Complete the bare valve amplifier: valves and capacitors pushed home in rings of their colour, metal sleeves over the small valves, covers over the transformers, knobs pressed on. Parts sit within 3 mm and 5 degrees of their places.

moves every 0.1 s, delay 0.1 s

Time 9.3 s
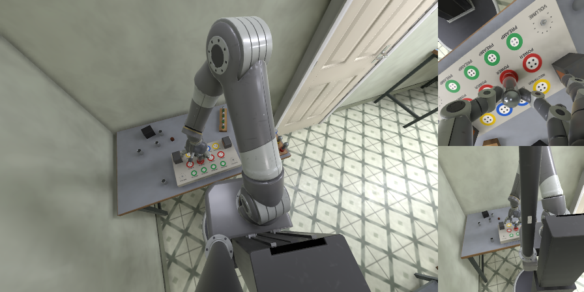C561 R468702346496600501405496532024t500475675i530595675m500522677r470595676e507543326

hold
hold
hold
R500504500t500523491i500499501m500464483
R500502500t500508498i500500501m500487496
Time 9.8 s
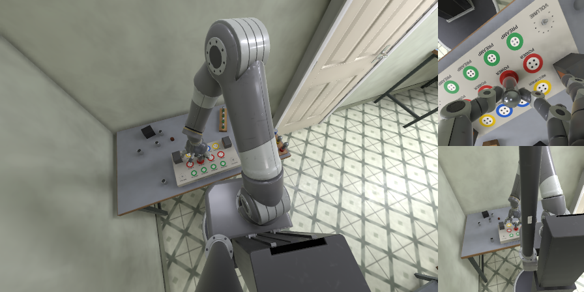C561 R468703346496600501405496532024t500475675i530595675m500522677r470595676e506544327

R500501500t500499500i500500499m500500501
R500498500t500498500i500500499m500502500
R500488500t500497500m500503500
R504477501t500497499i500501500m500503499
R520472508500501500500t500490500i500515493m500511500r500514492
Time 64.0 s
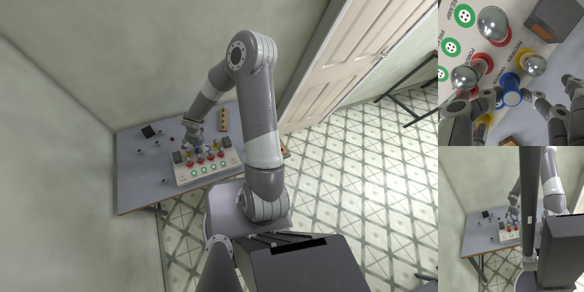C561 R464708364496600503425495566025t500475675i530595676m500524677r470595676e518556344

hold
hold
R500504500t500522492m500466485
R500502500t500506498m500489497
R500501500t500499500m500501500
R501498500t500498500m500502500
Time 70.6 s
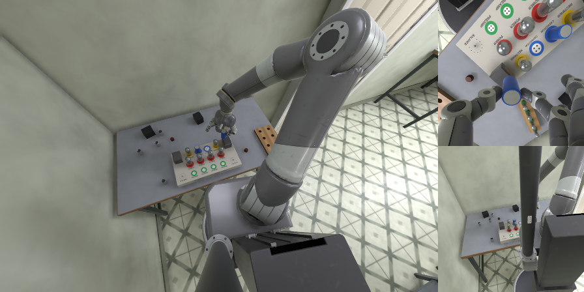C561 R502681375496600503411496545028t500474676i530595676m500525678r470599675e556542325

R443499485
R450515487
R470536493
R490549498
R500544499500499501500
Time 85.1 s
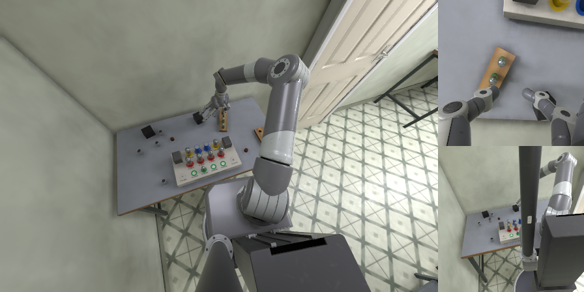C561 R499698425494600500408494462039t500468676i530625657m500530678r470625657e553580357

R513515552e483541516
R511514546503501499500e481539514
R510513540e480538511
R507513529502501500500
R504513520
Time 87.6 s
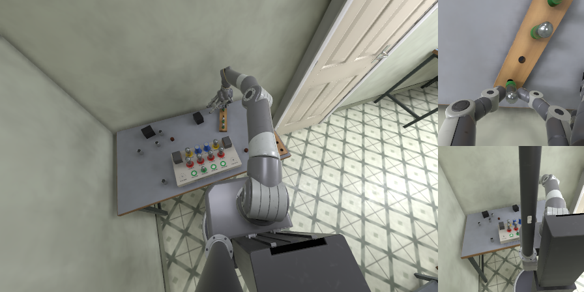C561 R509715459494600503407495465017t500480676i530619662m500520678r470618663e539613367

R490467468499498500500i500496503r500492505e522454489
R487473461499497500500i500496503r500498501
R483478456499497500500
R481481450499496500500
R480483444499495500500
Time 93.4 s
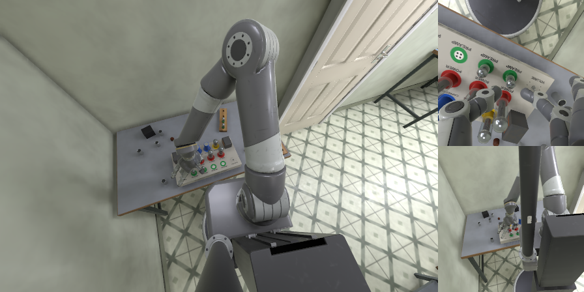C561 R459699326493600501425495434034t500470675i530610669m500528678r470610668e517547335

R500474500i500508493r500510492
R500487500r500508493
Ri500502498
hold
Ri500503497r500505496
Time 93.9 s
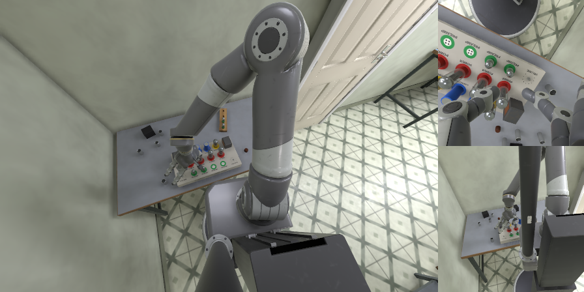C561 R459687326493600501425496434038t500469675i530620661m500530678r470621660e525541328

Ri500505496r500505496
hold
Rr500503497 B500500505
Ri500504496 B499500515
B499500526
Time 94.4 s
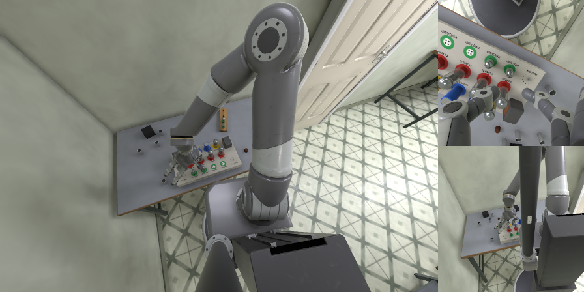C561 R459687326494600501425496434038t500469675i530622659m500530678r470624658e525541328

B499500535
R499500499i500504496 B498500544
B498500553
B498500561
B498500566
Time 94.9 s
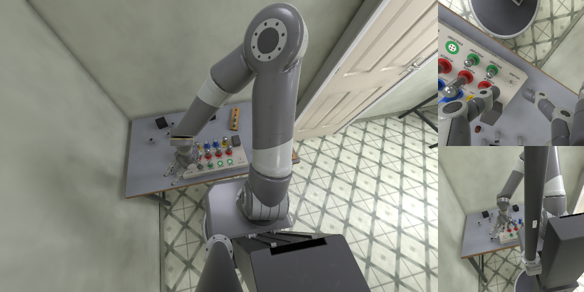C561 R459687326494600500425495434038t500469675i530622660m500530678r470625657e525541328

B497500571
B497500575
R500499499 B497500577
B497500578
B497500578
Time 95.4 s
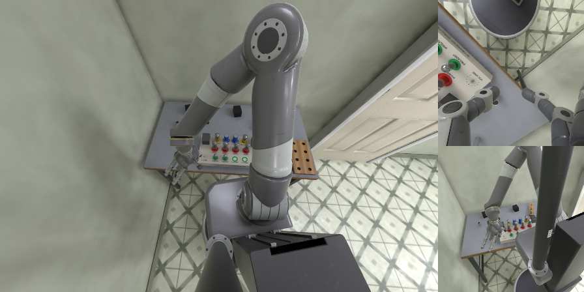C561 R459687326494600501425496434038t500469675i530622660m500530678r470625657e525541328

B497500575
B497500572
B497500567
B498500561
B498500555
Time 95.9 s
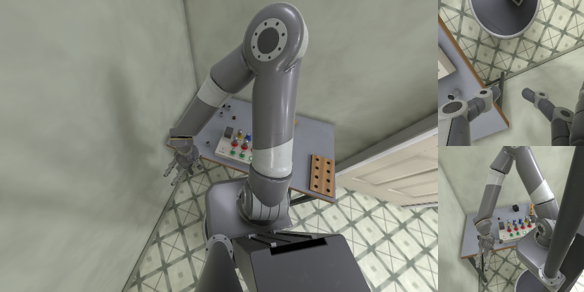C561 R459687326494600501425496434038t500469675i530622660m500530678r470625657e525541328

B498500547
B498500538
R501500500 B499500527
R501500501 B500500517
R501500502 B500500507
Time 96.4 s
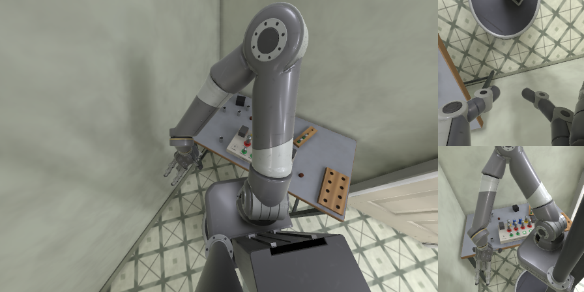C561 R459687326494600501425496434038t500469675i530622660m500530678r470625657e525541328

hold
hold
hold
R502488501
R507476505500502500500
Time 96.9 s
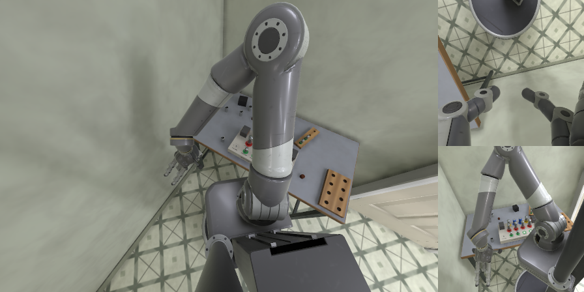C561 R459687326494600501425496434038t500469675i530622660m500530678r470625657e525541328

R524476516500507500500e523480469
R541484528499511500500e519477459
R549493535499513500500e518484468
R552500537500514499500
R553506536500514499500
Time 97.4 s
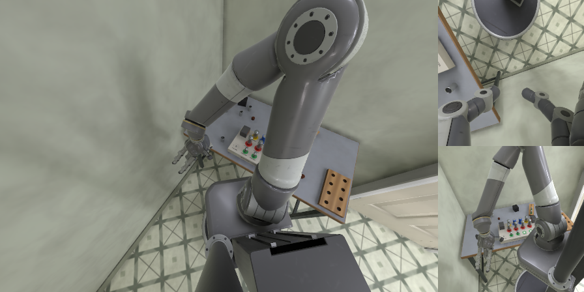C561 R475677337493600501416495446038t500469675i530622659m500530678r470625657e537531312

R553508536500514499500
R553509535500514499500
R553510534500514499500
R553510534500514499500
R554510533500514499500
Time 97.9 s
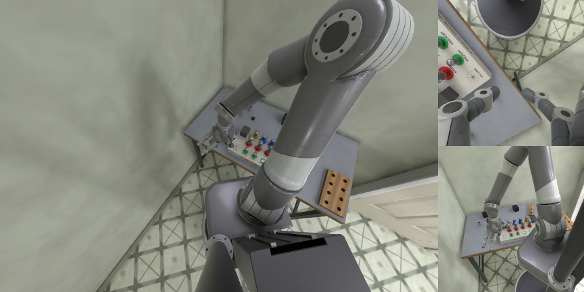C561 R505682356494600502405495470038t500469675i530622659m500530678r470625657e550533313

R555509533500514499500
R555509532500514499500
R555510530500514499500e525514507
R556510529500514499500e525515507
R557510528500514499500e524515506
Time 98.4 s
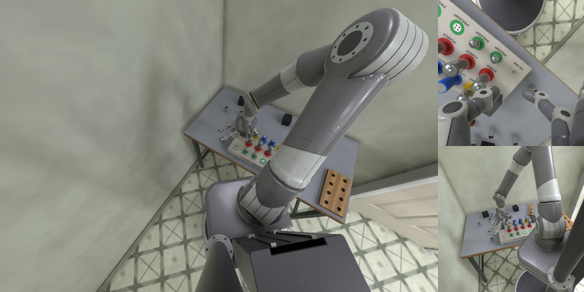C561 R535687373494600502400495497038t500469675i530622659m500530678r470625657e565540317

R557510526501514499500e524516506
R558510523501514499500e524516505
R560509522500514499500e523517505
R560510519500514499500e522519504
R560510517500514499500e522519502
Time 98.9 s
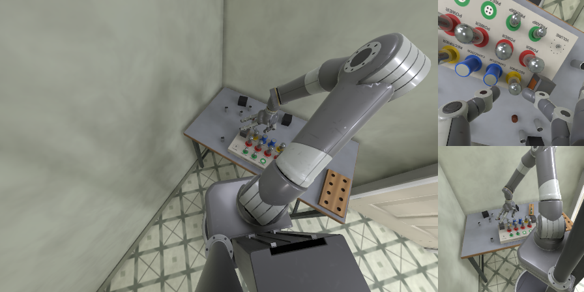C561 R568693387495600502403495524038t500469675i530622659m500530678r470625657e580550320

R561509514500514499500e522520501
R562509511500514499500
R562510507500514500500
R562510505500514500500
R563510502500514499500
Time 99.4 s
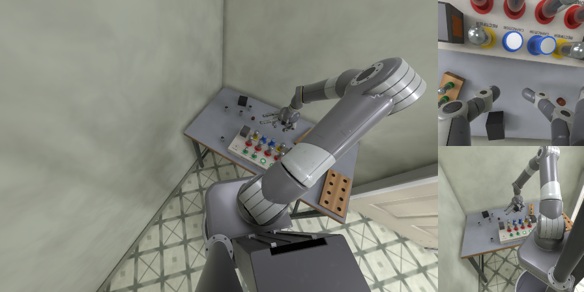C561 R603698394496600502413495549038t500469675i530622659m500530678r470625657e593562320

R563510500501514499500
R562510497501514499500
R562511494500514499500
R559512493500513500500
R553513494500512500500
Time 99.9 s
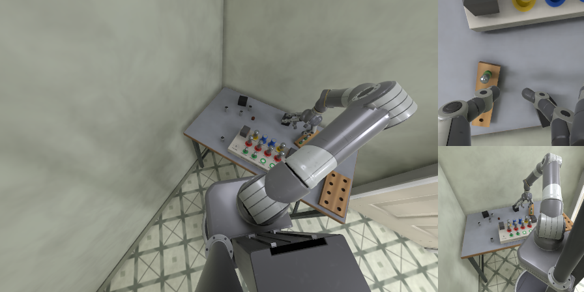C561 R638704393497600503430496571038t500469675i530622659m500530678r470625657e603576320

R539513495500509499500e514526498
R523512497500505499500e509518498
R509507499
R502503500
R500500500
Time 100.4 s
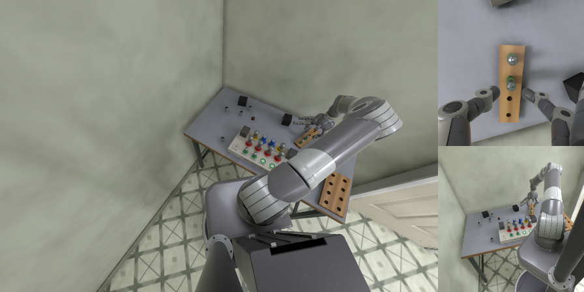C561 R656710390497600503441496580038t500469675i530622659m500530678r470625657e610589320

hold
hold
hold
R499507501t500504500i500503497m500496500
R499515502
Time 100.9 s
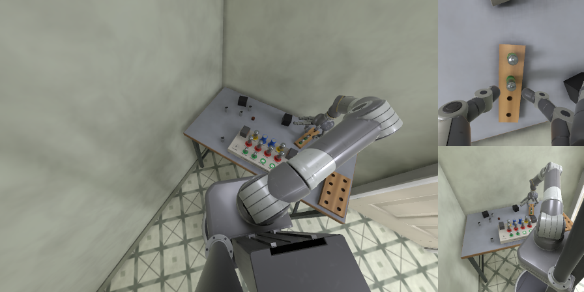C561 R656711390497600503440496580038t500469675i530622659m500530678r470625657e610589319

R500520502m500496500
R500519501t500504500i500503497m500496500
R499513500t500504500m500496500
R500508500m500496500
R500503500t500504500m500496500
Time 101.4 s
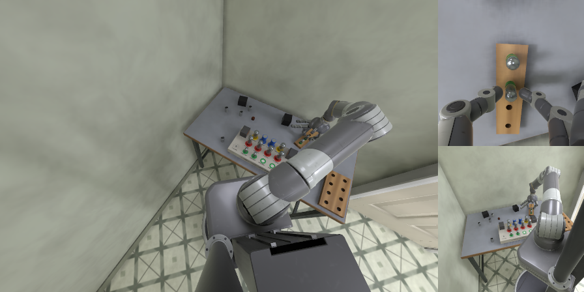C561 R656720391497600503440496580026t500474675i530621661m500524678r470625657e611595321

Rm500496500
Rt500504500m500496500
R500500500m500496500
Rt500501500m500501500
R500498500t500501500i500503497m500496499r500498502
R500488500t500502499i500499500m500494498r500493506
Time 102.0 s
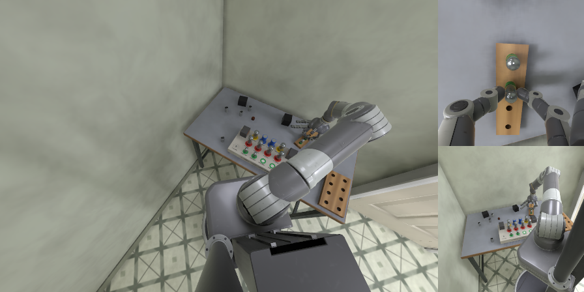C561 R656721391497600503440496580018t500478676i530621661m500520678r470625657e611596322

R499476499t500503499i500497502
R492461494500499500500i500497502r500492506
R483453487500498500500i500499501r500492506
R473455479500497500500r500492506
R464462472500495501500i500502498r500492505
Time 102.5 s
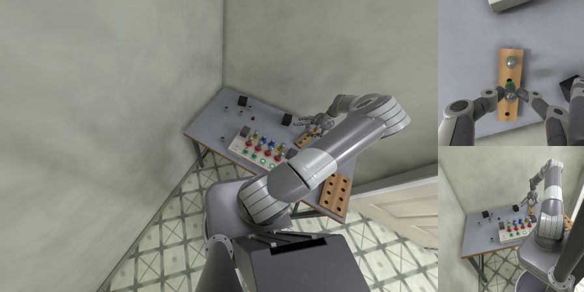C561 R653705388498600504439496579017t500478675i530612668m500519678r470616664e608581317

R458469469499494501500r500493504
R456475466499494501500e481457472
R454479465499494501500i500496502r500497502e480462471
R453482464499494501500i500494504e476464474
R453484464499493501500
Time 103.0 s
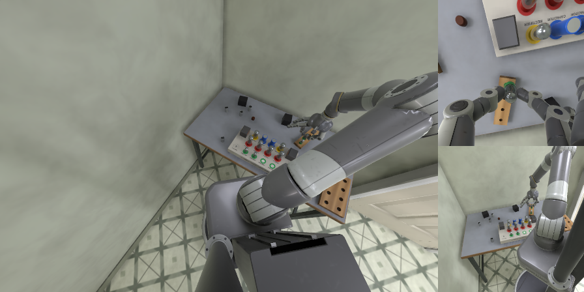C561 R630688371498600504431496572017t500478675i530613666m500518678r470607670e597555302

R453485465499493502500i500495503
R453487464499493502500
R452491463499494501500
R451498463499494501500
R453506464500493501500
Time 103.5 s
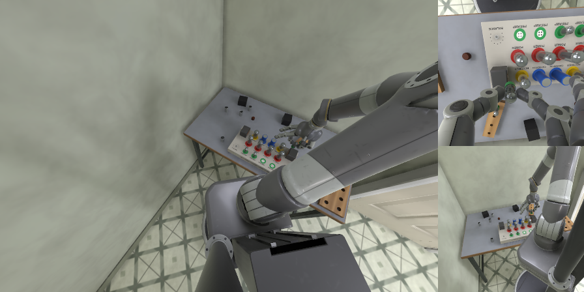C561 R607681354497600503423496563017t500478675i530606671m500518678r470605671e580537290

R459521468500494501500
R467536474499495501500
R479546485
R491548494
R497539498
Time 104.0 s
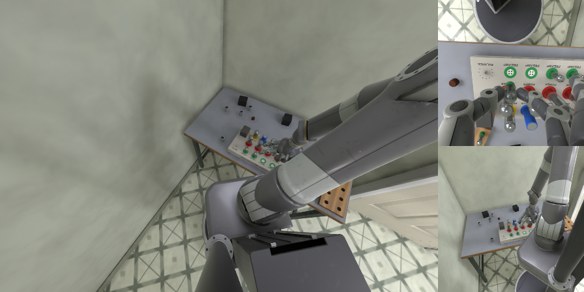C561 R584695337497600503416496555017t500478675i530605671m500518678r470605671e577536294

R499525499
R500512499
hold
hold
hold
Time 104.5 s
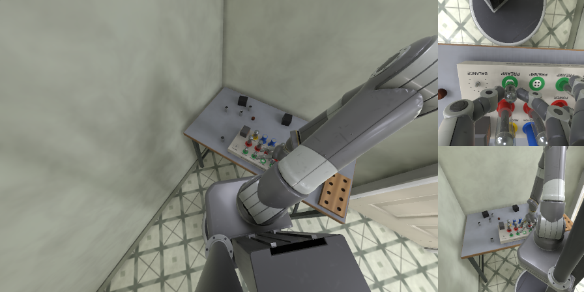C561 R583708336496600502416496555017t500478675i530605671m500518678r470605671e582544306

R500500500500499500500t500506498i500501499m500492497r500501499
R500500501500499499500t500514495i500502499m500480492r500502499
R501501503t500522491i500499500m500467484r500499500
R500503502t500525488i500495503m500463480r500495503
R500505500499499500500i500492504m500463480r500492504
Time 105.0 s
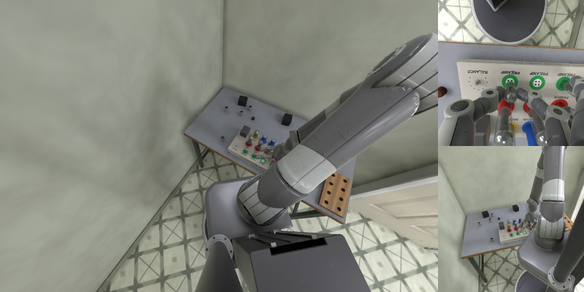C561 R583708336497600502416496554014t500480675i530606671m500517677r470606671e581544307

R501505500i500493504r500493504
R500505500t500524489i500494503r500494503
R499505500i500495502r500495502
R499506500
R501506500
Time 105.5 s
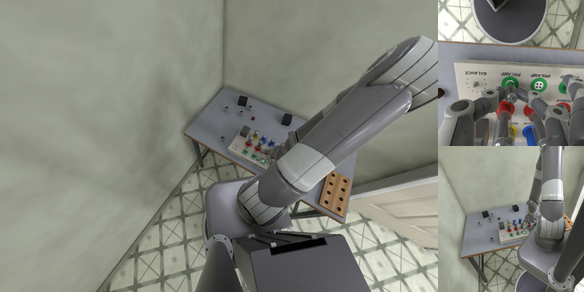C561 R583711337497600501415497553014t500480675i530596675m500517677r470596675e582546310

R501507500
R500509500
R500509500
hold
R500505500
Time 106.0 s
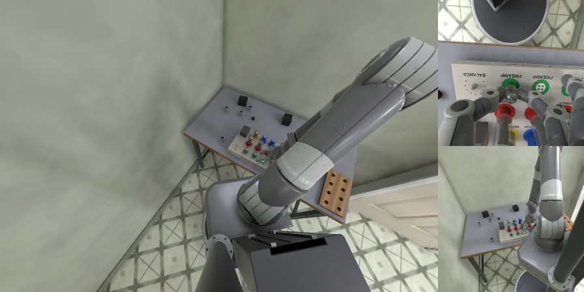C561 R583713336497600501416497553013t500481674i530595676m500517677r470595676e582548313

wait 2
R500503501t500513495m500478491
R500502501t500501500m500497500
R500501501t500499500m500501500
R500498501t500498500m500502500
R500489501t500497500m500503500
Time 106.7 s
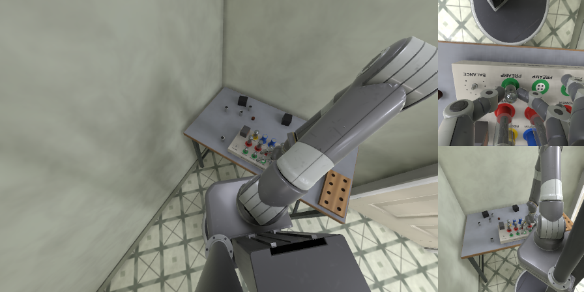C561 R583712336497600501416497553017t500478675i530595676m500519678r470595676e582547313

R501475501t500493500i500507497m500508500r500507497
R503459501t500490500i500518490m500510500r500518490e487473461
R507449504t500492500i500518490r500520489e478470457
R518453514500499500500i500516490r500516490
R531463525500498501500t500498501i500512492r500512491
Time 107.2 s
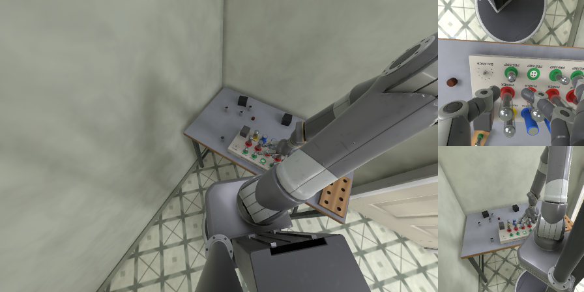C561 R586693338498600502415497553036t500469675i530611667m500529678r470612667e576537298

R542482532500497502500i500510492r500510492
R547499536500497501500i500508494m500500501
R548511537500497500500i500505496r500505496
R546517535500497500500
R546521534500497500500
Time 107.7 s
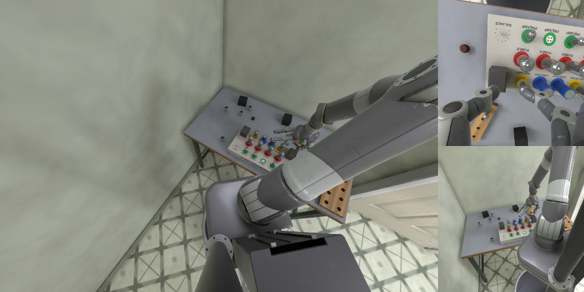C561 R610689356496600501412496548039t500468676i530625657m500530678r470624658e585542296

R545523534501497500500
R545524534501497499500
R544524534501496499500
R542525532501497499500
R537525528501498499500
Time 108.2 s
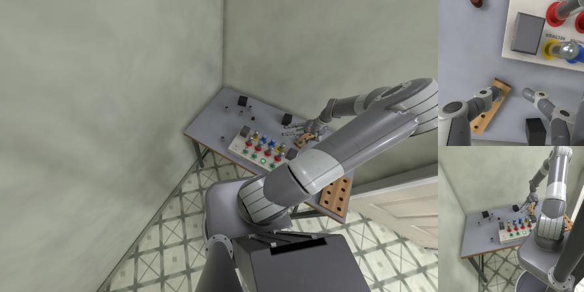C561 R634702374495600501409495542039t500468676i530624657m500530678r470624657e602564308

R527521520501498499500
R515516512
R507509505
hold
hold
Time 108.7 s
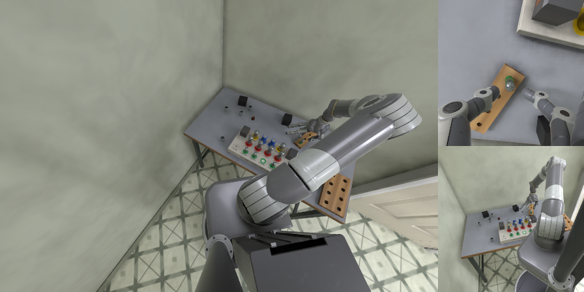C561 R645711382495600501409495540039t500468676i530624657m500530678r470624657e608580315

hold
R500507500t500506500m500494500
R500515501
R500519501m500494500
R500518500t500506500m500494500
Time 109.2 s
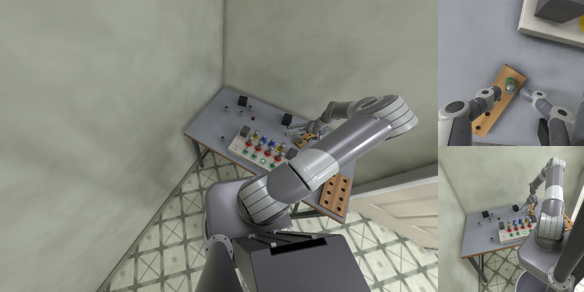C561 R645715382496600502409495540030t500472676i530624657m500525678r470624657e609582316

R499514500500499499500t500505500m500494500
R499508500t500505500m500494500
Rt500505500m500494500
R500501500t500505500m500494500
Rt500502499m500496498r500499501
R500500500t500503498i500496503m500493496r500493506
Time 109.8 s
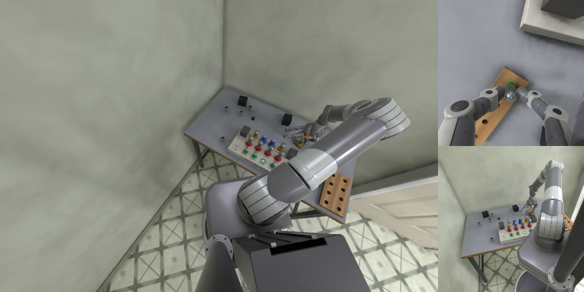C561 R645720382496600502408496540017t500478676i530624657m500518679r470624657e610586318

Rt500503498i500493506
R500498500t500506498i500493506m500492497r500492506
R500487500i500496503r500492506
R497475499m500493499r500492506
R486463493500498500500i500499501m500492498r500492505
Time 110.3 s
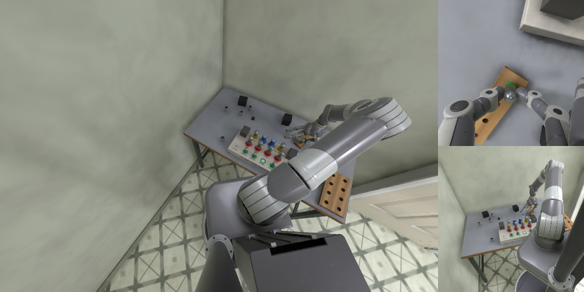C561 R645718382496600502408496540016t500478676i530615665m500518678r470615664e609584317

R474456486500497501500e487458480
R463459480500495501500e483455477
R455466477500494500500i500501499r500497502e479455479
R451471476499494500500
R450474474499493501500
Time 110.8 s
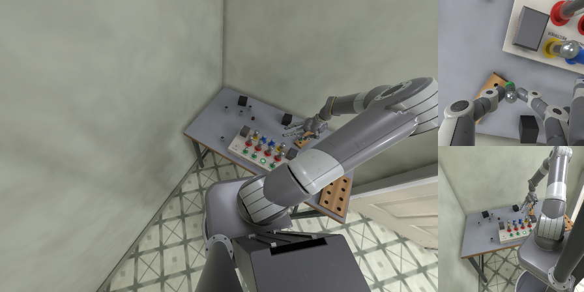C561 R632699376497600502406496534016t500479676i530613667m500518679r470607669e600561307

R449477473499493501500
R448479473499493501500
R447482474499493501500
R447485473499493501500
R446490472499492502500
